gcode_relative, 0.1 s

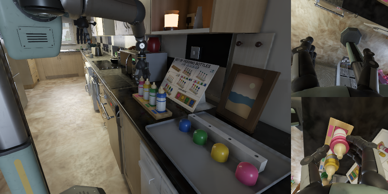R 611 14 1046, 0 0 -100, 99 16 0, 53, tips 0 -36 144, 23 25 147, 0 35 146, -23 26 147. L 364 320 1300, 0 1 -100, 0 -100 -1, 126, tips 0 76 145, 23 -74 147, 0 -74 147, -23 -74 147. Base. Camera -18 -794 1331, 59 72 -37, 77 -63 0

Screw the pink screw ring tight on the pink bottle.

T1 G91 G1 X0.0 Y0.0 Z0.0 A0.0 B0.0 C0.0 S67.0
T1 M100 (thumb) 0.0 -4.1 -0.1
T1 M100 (index) 0.0 8.4 0.0
T1 M100 (middle) 0.0 4.5 0.0
T1 M100 (ring) 0.0 7.5 0.0
